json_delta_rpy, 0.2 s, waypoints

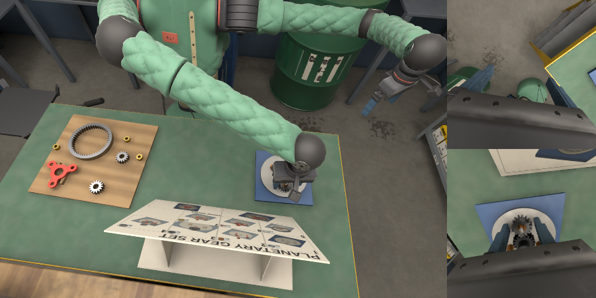R 750 394 39, 0 0 -100, 5 -100 0, 51. L 494 705 129, 0 0 -100, 50 -87 0, 110. Camera 1044 203 746, -50 -1 -86, -4 100 2

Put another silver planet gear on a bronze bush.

{"right": {"position": {"x": -0.8, "y": -4.2, "z": 49.4}, "rotation": {"roll": -0.4, "pitch": -0.5, "yaw": 0.3}}, "left": {"position": {"x": -0.5, "y": 0.1, "z": 0.3}, "rotation": {"roll": 0.3, "pitch": 0.0, "yaw": -0.4}}}
